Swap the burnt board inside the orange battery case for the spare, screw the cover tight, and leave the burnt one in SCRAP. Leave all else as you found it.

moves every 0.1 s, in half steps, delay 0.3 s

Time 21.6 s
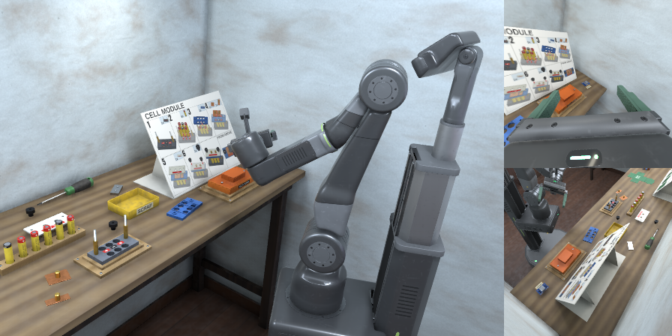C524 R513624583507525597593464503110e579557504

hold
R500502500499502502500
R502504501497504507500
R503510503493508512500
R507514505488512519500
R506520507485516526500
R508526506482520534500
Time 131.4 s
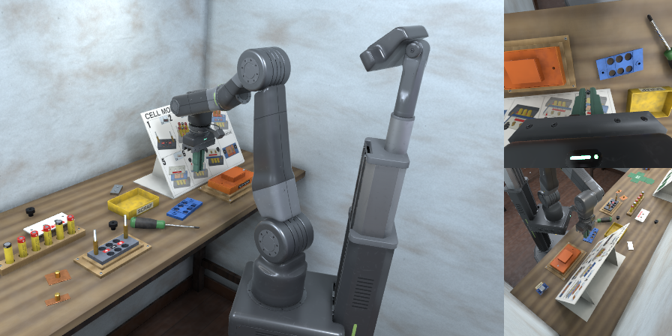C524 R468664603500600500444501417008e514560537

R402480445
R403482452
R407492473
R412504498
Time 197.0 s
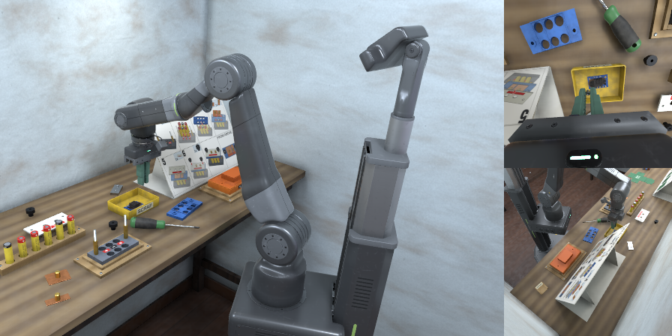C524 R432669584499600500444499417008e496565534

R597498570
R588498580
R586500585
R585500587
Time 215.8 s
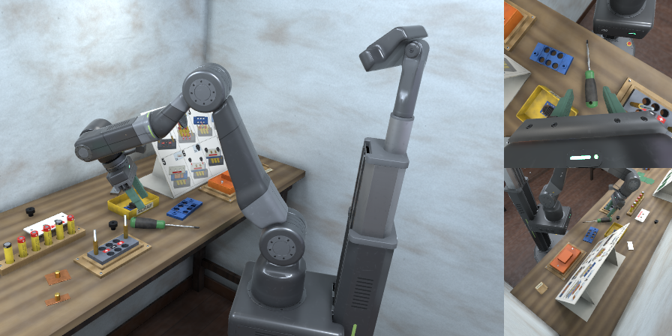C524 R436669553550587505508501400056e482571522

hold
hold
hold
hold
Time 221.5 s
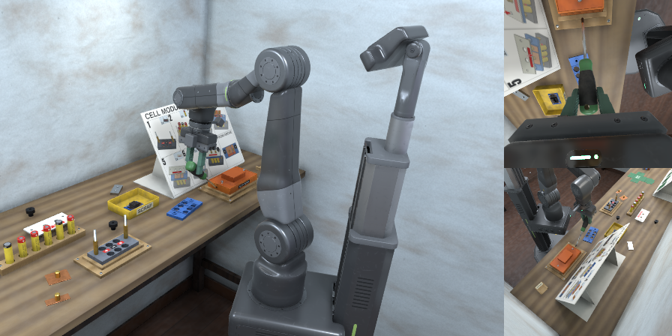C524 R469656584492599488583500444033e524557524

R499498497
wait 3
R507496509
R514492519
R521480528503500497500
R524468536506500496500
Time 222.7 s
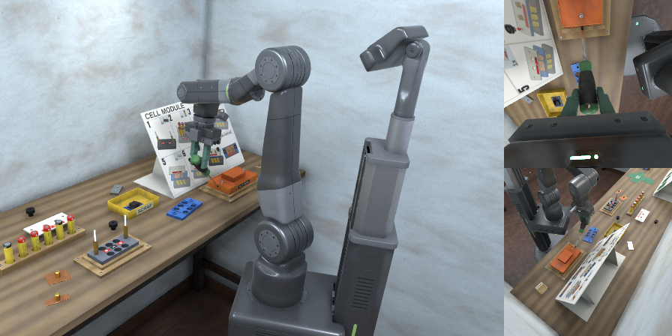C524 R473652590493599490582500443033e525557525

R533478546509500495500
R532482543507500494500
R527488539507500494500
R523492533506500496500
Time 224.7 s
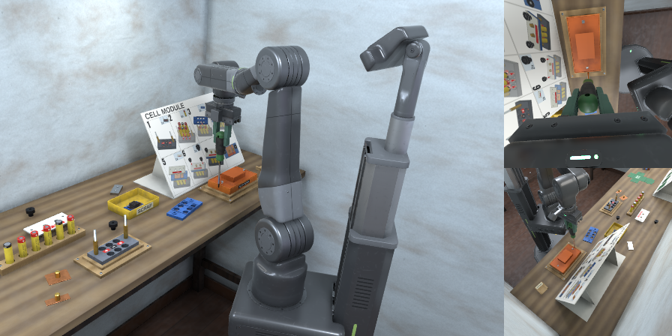C524 R488642612500600501583500444031e525558531

R497478492500500500500
R497470492
R498470495
R500478496
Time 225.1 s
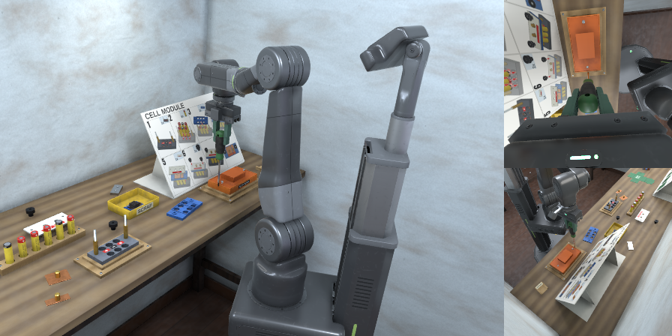C524 R488640612500600501583500444031e525558530

R501488498
hold
R501498498
hold
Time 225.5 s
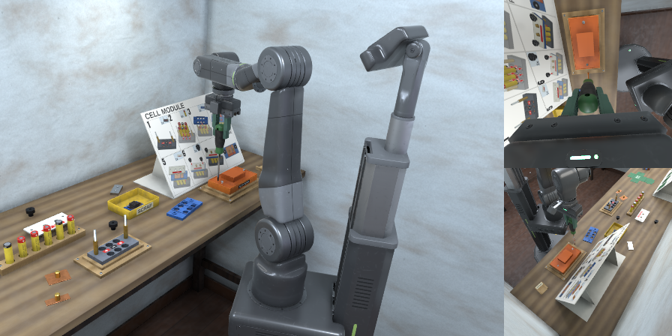C524 R487635611500600501583500444031e526557529

R501498498500498500500
R502498501498486499500
R502500505498472499500
R506500511500448500500
R509500515502426501500
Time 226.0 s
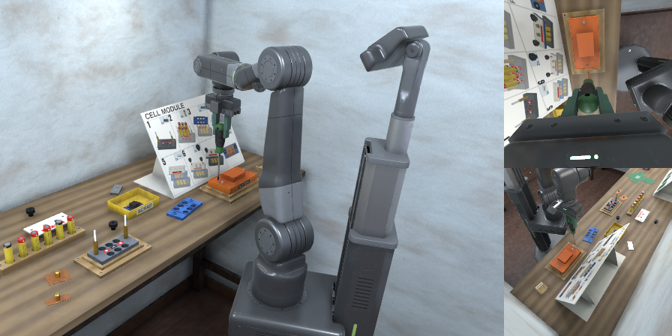C524 R487635611500600501583500444031e526557529

R511500515500416500500
R509500515500418500500
R508498512500438500500
R506498507500460500500
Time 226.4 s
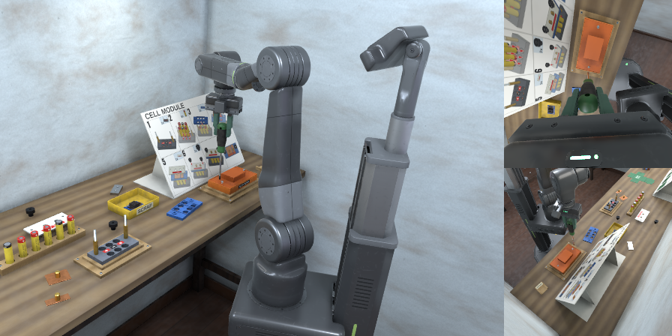C524 R489635614500600500598500480031e525558530

R502498501500480500500
hold
hold
hold
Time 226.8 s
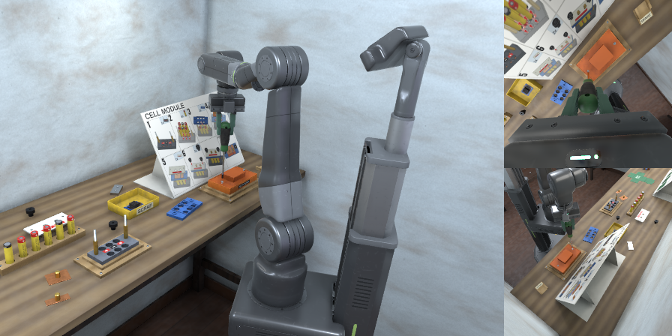C524 R490635617500600500596500527031e524558533

R500506500
R500514500502498501500
R501514498
R502508496
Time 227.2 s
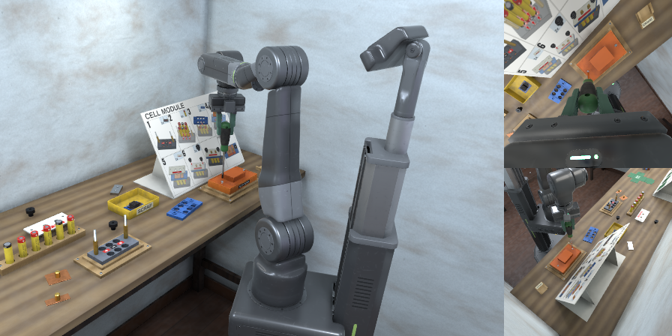C524 R490635617500600500595500530031e524558533

R499506497
R501504498500508500500
R503502499500546500500
R503500499500586500500
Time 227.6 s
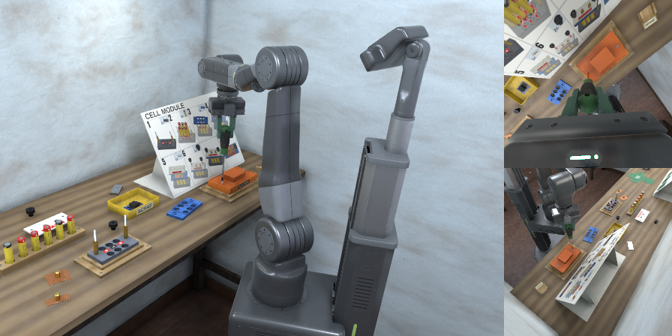C524 R490638617500600500595500531031e524558533

R503500499500604500500
R501500498500606500500
R501500498501606498500
R502500496500608500500
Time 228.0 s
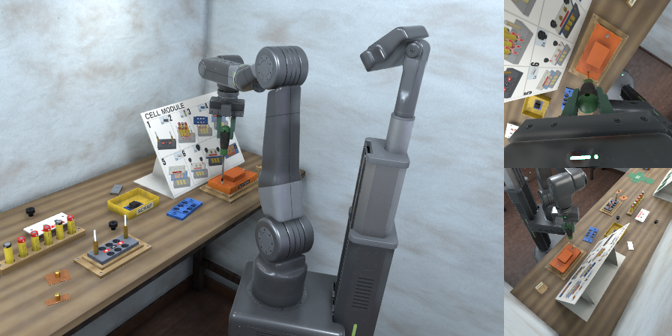C524 R490638617499600500600501496031e524558533

R503500497500608500500
R502500496500606500500
R502500496500606500500
R502500496500608500500
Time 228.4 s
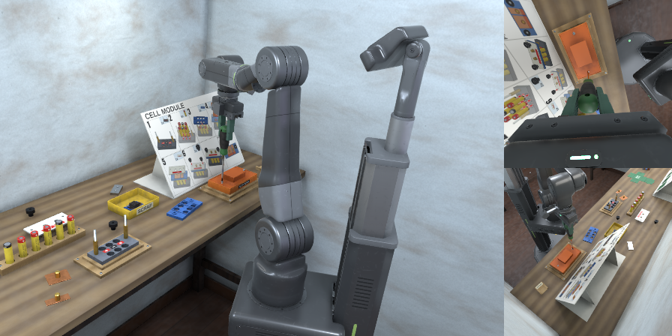C524 R491638617500600500557500418031e524558533

R500500496500608500500
R499500497500606500500
R499500497500606500500
R499500497500608500500
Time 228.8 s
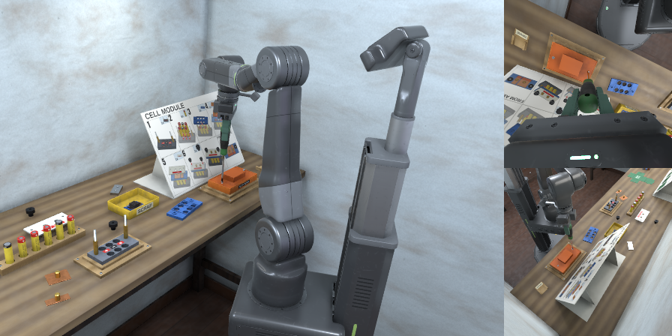C524 R491638616500600500479500402031e525558532

R500500496500608500500
R499500497500606500500
R499502497500606500500
R499502497500606500500
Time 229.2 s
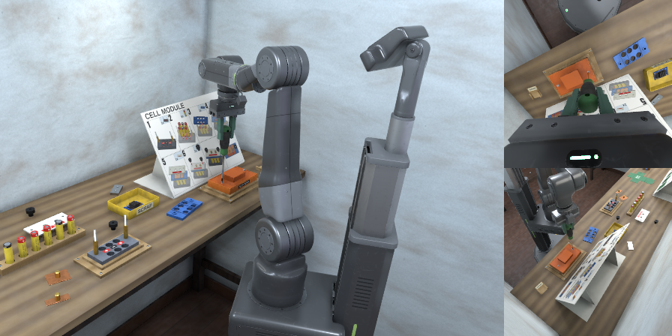C524 R491638616500600500414500449031e525558532

R499500497500608500500
R496500498500608500500
R498502499500606500500
R498502499500606500500
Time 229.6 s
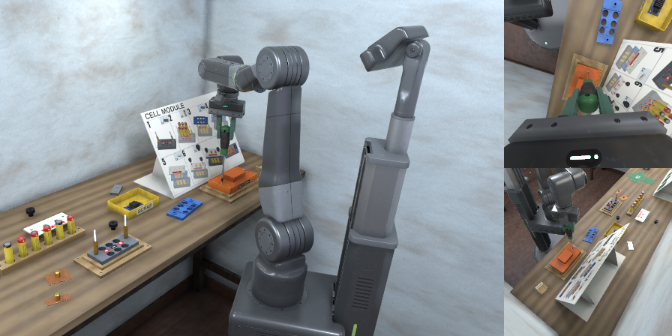C524 R491638616500600500404500528031e525558532

R498500499500608500500
R498500499500608500500
R500502500500606500500
R500502500500606500500
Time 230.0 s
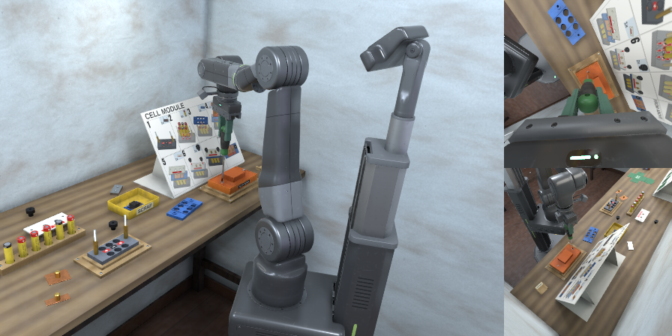C524 R490638616500600500456500590031e524558533

R500500500500606500500
R500500500500600500500
R500500500500562500500
hold
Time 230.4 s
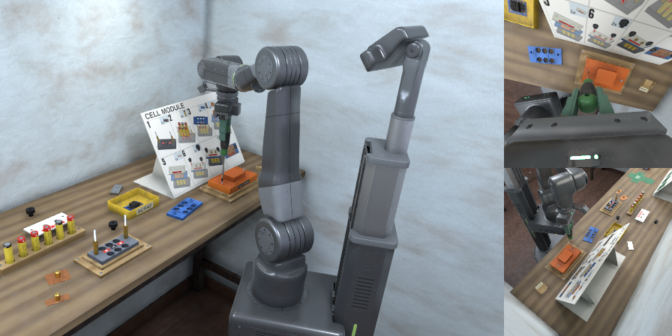C524 R490638616500600500535500594031e524558533

hold
R501500498502500501500
hold
hold
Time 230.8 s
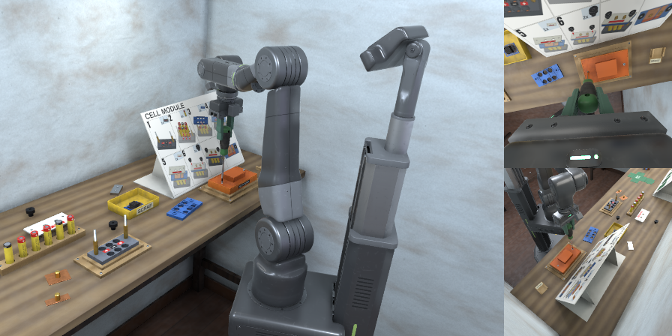C524 R490638617500600500567500574031e524558533

R500494500
R500486500500492500500
R499488497502454501500
R500494496502412501500
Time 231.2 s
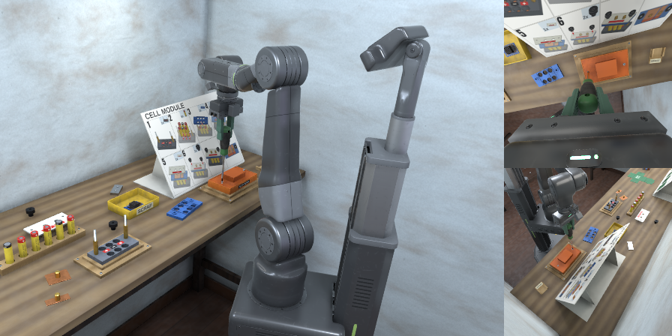C524 R490638616500600500567500574031e524558533

R500498496501392498500
R500498496501388498500
R500500496500388500500
R502498494500390500500
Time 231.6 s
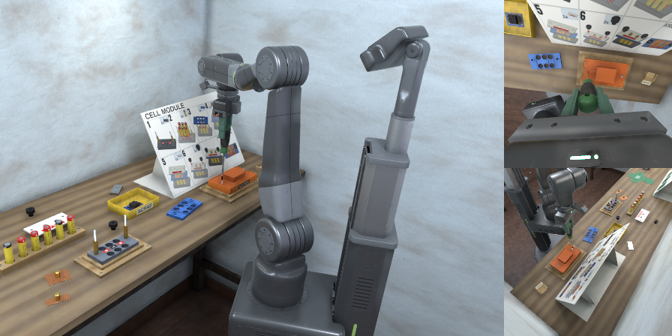C524 R490637616499600500537500593031e524558532

R503498497500390500500
R503498497500388500500
R502498496500388500500
R502498496500390500500
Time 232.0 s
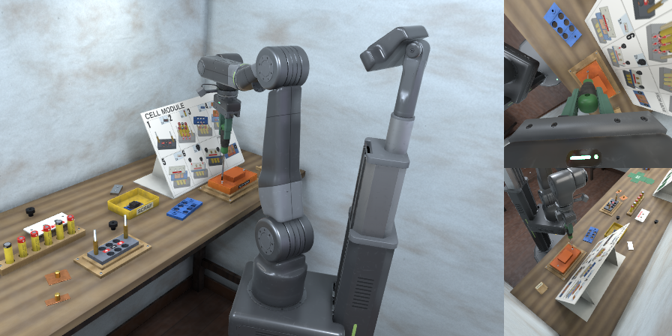C524 R490637616500600500445500584031e525558532

R503498499500390500500
R503498499500388500500
R503498499500388500500
R503498499502388501500
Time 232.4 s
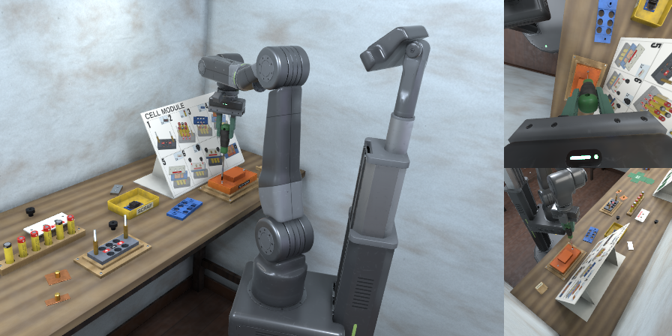C524 R491637616500600500401500514031e525558532

R502500501502388501500
R502498501501390498500
R500498500501390498500
R500498500502388501500
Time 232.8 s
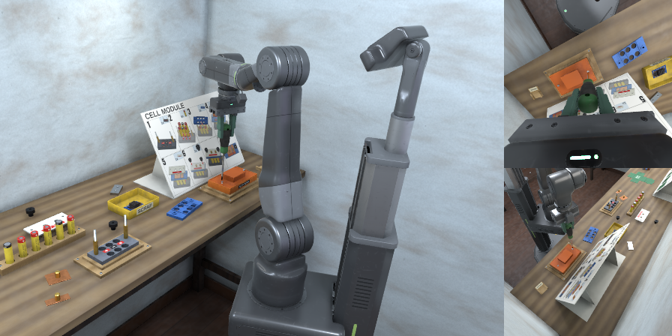C524 R491637616499600500425499434031e525558532

R500500500502388501500
R500498500500390500500
R498498499500390500500
R498500499500396500500
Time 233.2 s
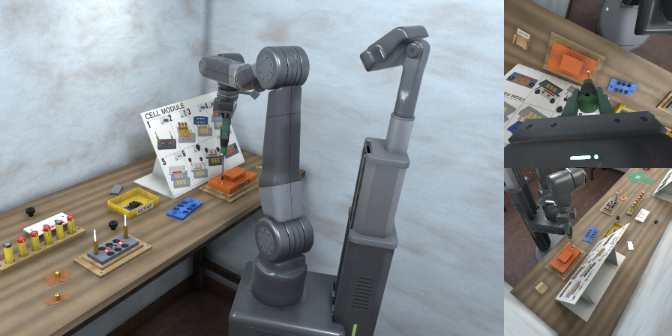C524 R491637617500600500501500400031e525558532

R499508497500436500500
R501514498502486501500
R502510496502544501500
R502504496500590500500
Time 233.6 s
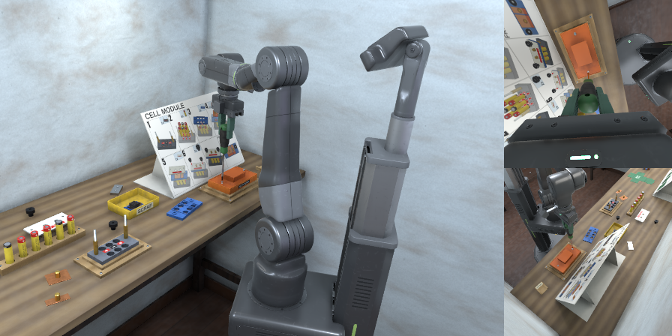C524 R491637617500600500571500429031e524558533

R502504496500608500500
R502504496500612500500
R500504496500614500500
R499504497498614499500
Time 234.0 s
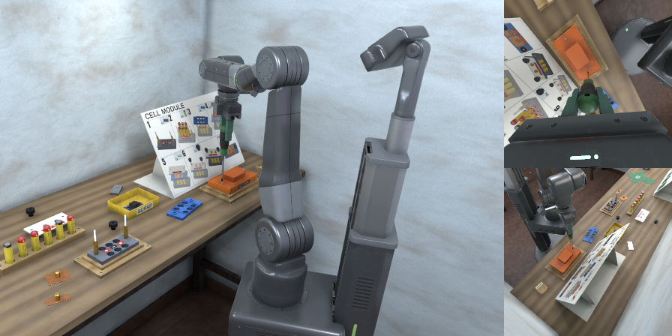C524 R491638617500600500536500407031e524558533

R499504497500614500500
R500504496500614500500
R499504497500612500500
R499504497500612500500
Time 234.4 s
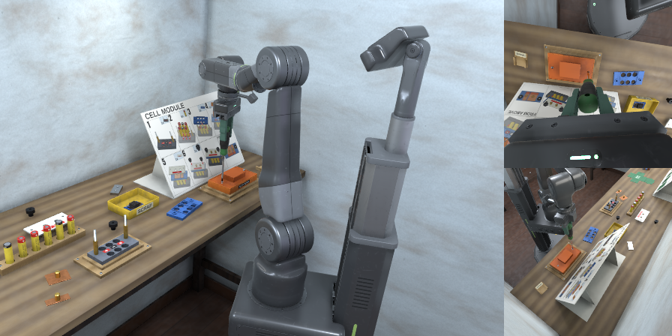C524 R491638616500600500454500411031e524558533

R499504497500614500500
R497504497500614500500
R496504498500614500500
R498504499500614500500
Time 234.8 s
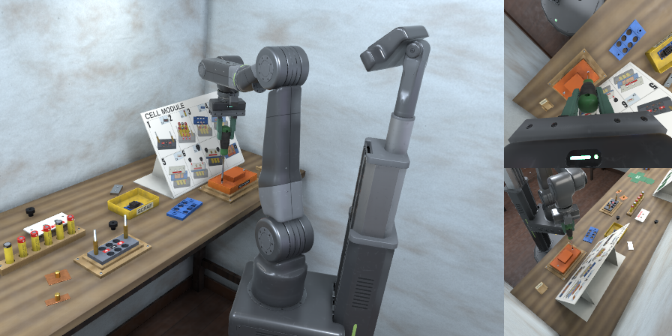C524 R491638616500600500403500477031e524558532

R498504499502614501500
R498504499502614501500
R498504499500612500500
R497504501500612500500
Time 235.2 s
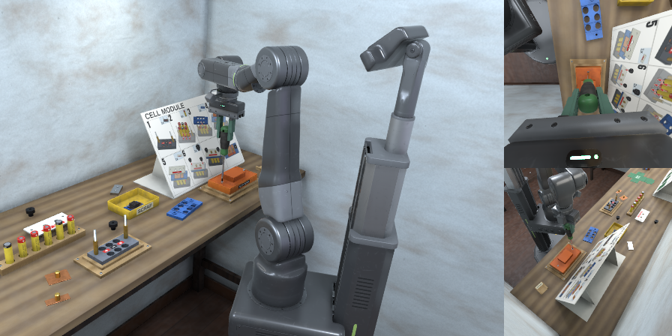C524 R490638616500600500419500559031e524558533

R499504502500614500500
R499504502500614500500
R500504500500614500500
R500504500501606498500
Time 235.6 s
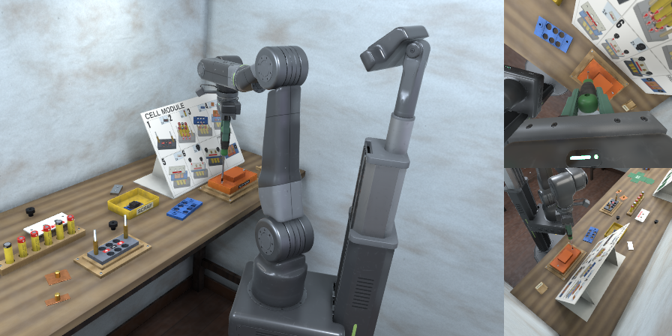C524 R490639616500600500491500600031e524558533

R500504500501566498500
R501504498500524500500
R501504498
hold
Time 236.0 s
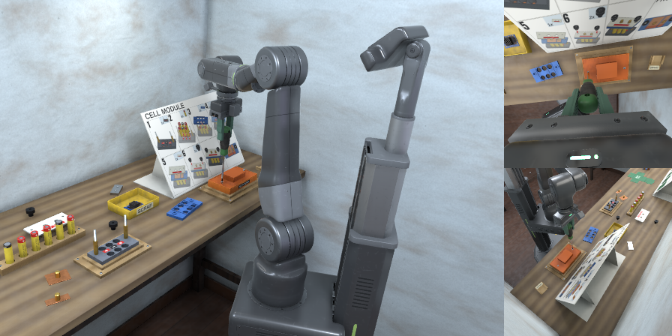C524 R490639616500600500564501577031e524558533

R501502498
R501494498
R501488498503492499500
R499488497503454499500
R500494496500412500500
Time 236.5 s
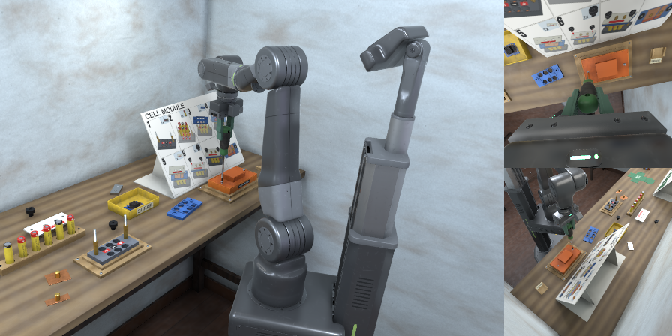C524 R490639617499600500567501574031e524558533

R500498496500392500500
R500498496500388500500
R500498496500388500500
R502498496500390500500
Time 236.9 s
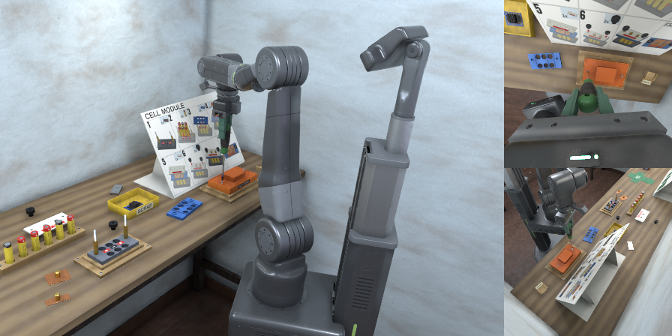C524 R490637616500600500527500596031e524558533

R502498496500390500500
R502498496500388500500
R503498497500388500500
R503498497500390500500
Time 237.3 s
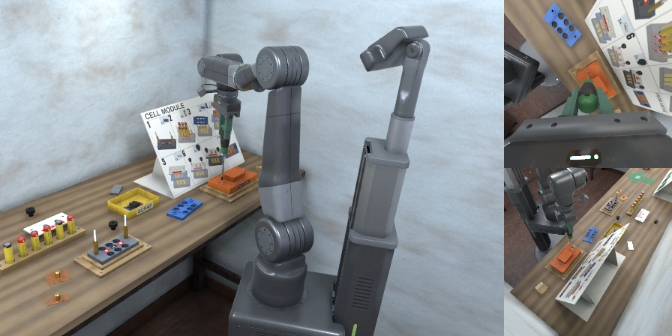C524 R490637616500600500445500584031e524558532

R503498499500390500500
R503498499502388501500
R503500499502388501500
R503498499501388498500
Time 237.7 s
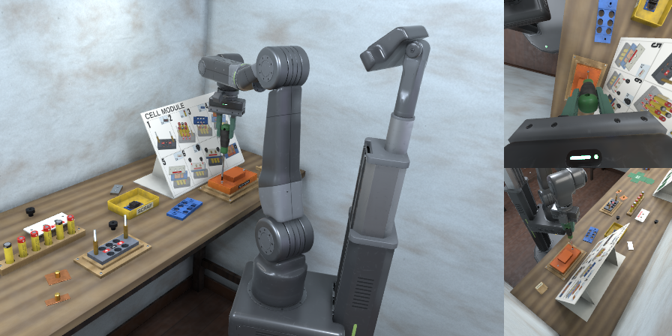C524 R491637616500600500401500514031e525558532

R503498499501388498500
R500498500500388500500
R500498500500390500500
R500500500502390501500
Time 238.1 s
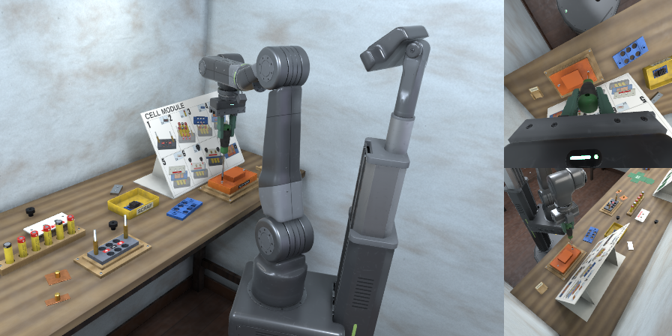C524 R491637616500600500425500434031e525558532

R500500500502388501500
R500498500500388500500
R500498500500390500500
R498500499500396500500
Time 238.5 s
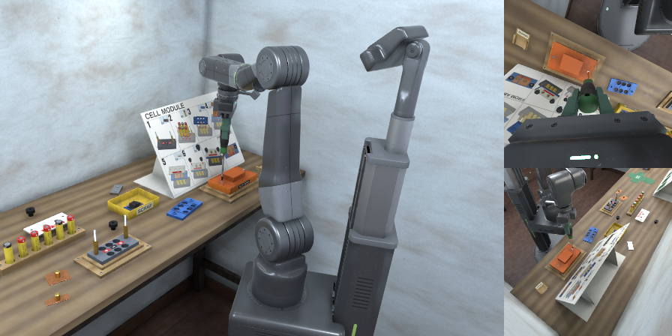C524 R491637616500600500501500400031e525558532

R499508497502436501500
R501514498502486501500
R502510496500544500500
R501504498498590499500
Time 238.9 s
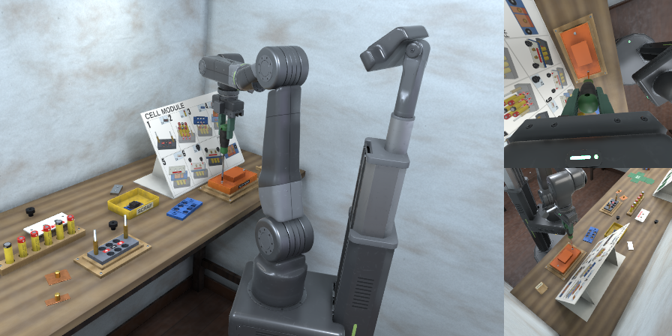C524 R491637617500600500567500426031e524558533

R502504496498610499500
R502504496500612500500
R500504496500612500500
R500504496500614500500
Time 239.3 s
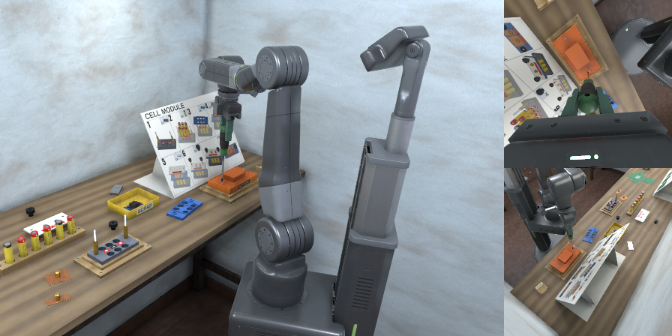C524 R491639617499600500536500407031e524558533

R500504496500614500500
R499504497500614500500
R499504497500614500500
R497504497500612500500
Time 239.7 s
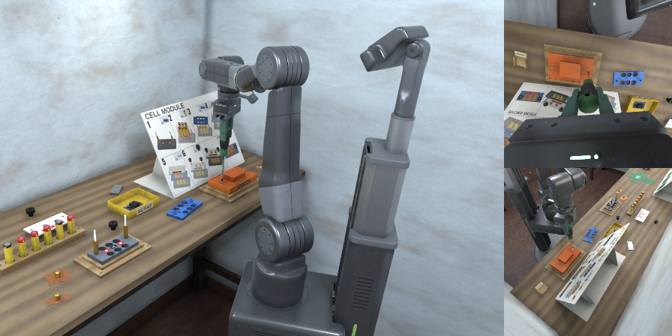C524 R491639616500600500454500411031e525558532

R497504497500612500500
R497504497500614500500
R498504499499614502500
R498504499499614502500
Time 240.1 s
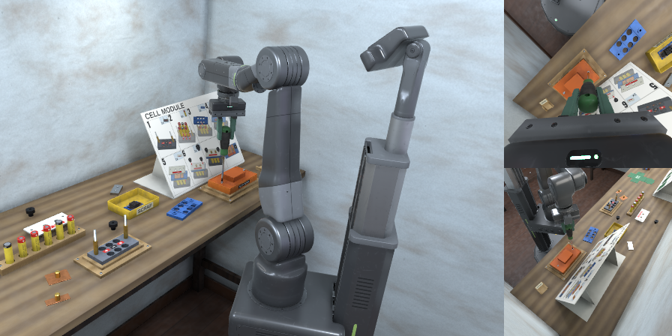C524 R491639616500600500403500477031e525558532

R496504498500614500500
R496504498500614500500
R498504499502612501500
R497504501502612501500
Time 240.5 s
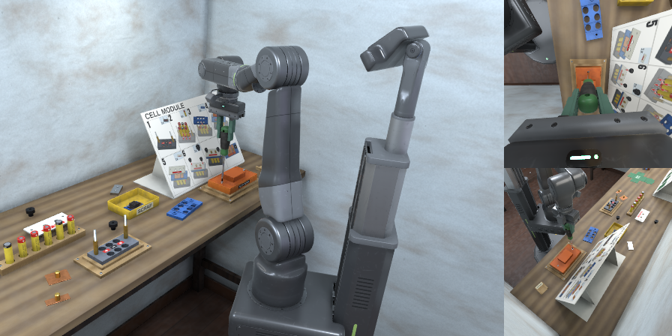C524 R490639616500600499419500559031e524558533

R499504502500614500500
R499504502500614500500
R500504500500614500500
R500504500501606498500
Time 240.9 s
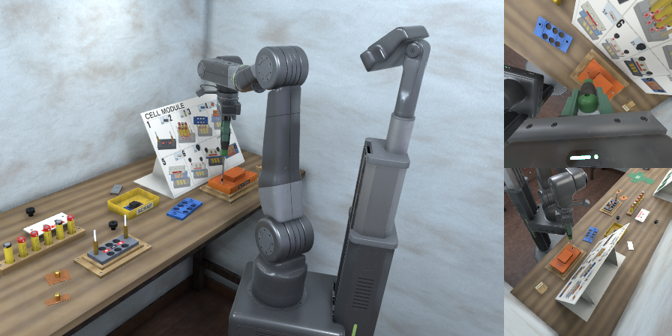C524 R490639616500600500491500600031e524558533

R500504500501566498500
hold
hold
R501504498502502501500
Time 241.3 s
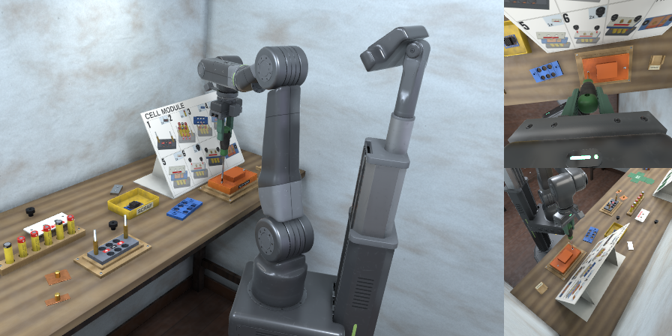C524 R490639616500600500560501580031e524558533

hold
hold
R500494500
R498488499501492498500
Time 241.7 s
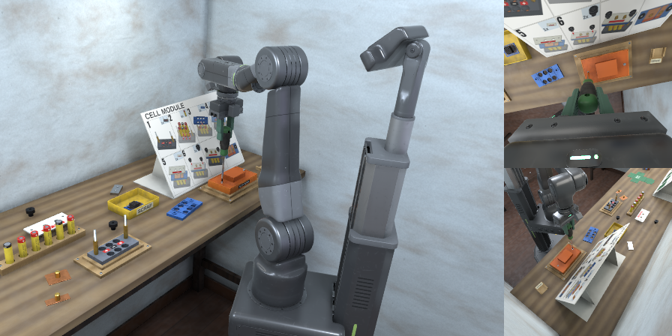C524 R490639616499600500567501574031e524558533

R499488497501454498500
R500494496500412500500
R500498496500392500500
R502498494500388500500
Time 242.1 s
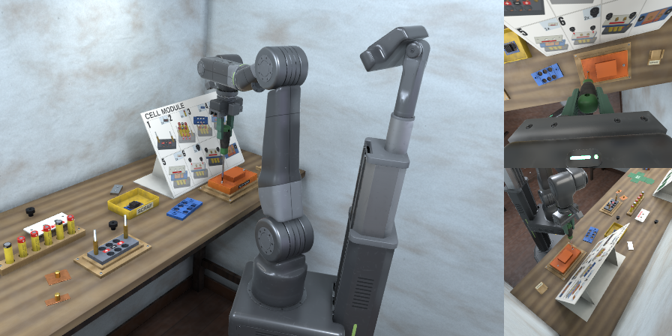C524 R490637617500600500561500579031e524558533

R502498494500388500500
R502498496500390500500
R502498496500390500500
R502498496500388500500
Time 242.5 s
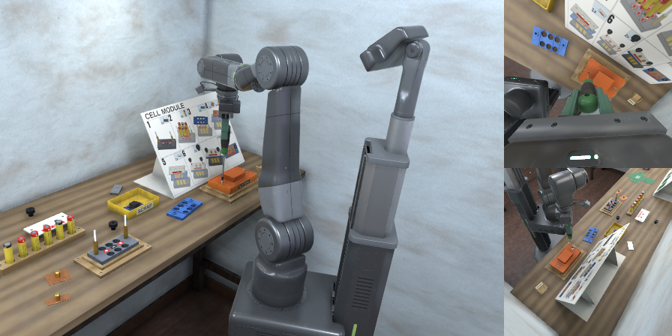C524 R490637616500600500495500600031e524558532

R503498499500388500500
R503498499500388500500
R503498499500390500500
R503498499500390500500
